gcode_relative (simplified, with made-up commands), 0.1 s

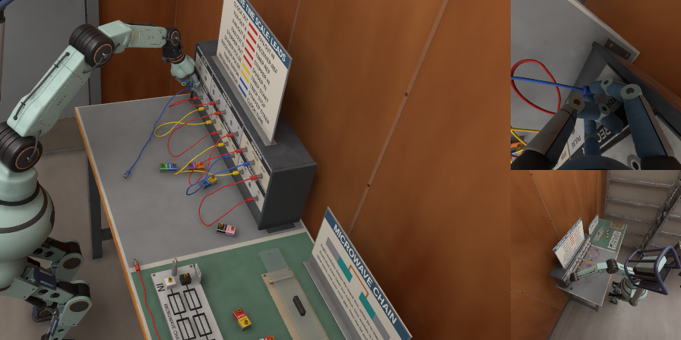R 613 308 103, 46 1 -89, 89 2 46, 18, tips 0 26 98, 10 -7 139, -12 -7 139. Base. Camera -19 -1400 1418, 36 64 -68, 92 -36 16

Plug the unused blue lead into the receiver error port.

G91 G1 X0.0 Y0.0 Z0.0 A0.0 B0.0 C0.0 S2.7
